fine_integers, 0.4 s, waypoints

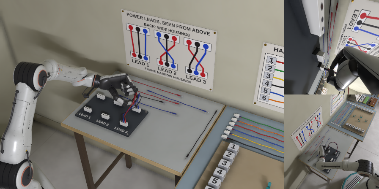R 700 117 851, 10 -92 -39, 99 12 0, 0, tips 25 55 154, 26 75 157, 10 64 89, -14 61 79, -31 59 72. Base. Camera -66 -1007 2030, 45 62 -64, 78 -62 -6
69995,11716,85147,13908,15676,-9295,0,2479,5496,15430,2642,7487,15674,958,6437,8925,-1446,6098,7925,-3112,5930,7226,0,0,0

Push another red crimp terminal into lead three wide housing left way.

69991,11680,84655,14052,15598,-9197,0,2583,5950,15188,2680,7162,15485,951,6399,8942,-1467,6051,7931,-3031,5904,7285,78,29,0
